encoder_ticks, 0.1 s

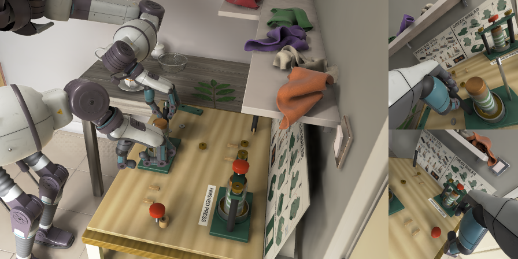R joints 104 70 -77 119 69 -60 32, 687 -276 231, 2 1 -100, 93 37 2, 29, tips 24 24 134, 25 92 135, 8 54 93. L joints 96 46 -86 135 24 -98 95, 617 101 147, 20 3 -98, -96 -20 -20, 14, tips 22 -39 153, 34 -74 154, 9 -73 155. Torso joints 452. Base. Camera 936 -907 841, -16 80 -58, 97 24 6
3236,2842,1172,3402,2830,1365,2407,29,24,24,134,25,92,135,8,54,93,3139,2574,1071,3581,2323,933,3129,14,22,-39,153,34,-74,154,9,-73,155,452,0,0,2048

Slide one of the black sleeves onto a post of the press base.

3236,2842,1172,3402,2830,1365,2407,29,24,24,134,25,92,135,8,54,93,3139,2573,1071,3581,2323,932,3129,16,22,-38,153,34,-75,154,9,-73,154,452,0,0,2048
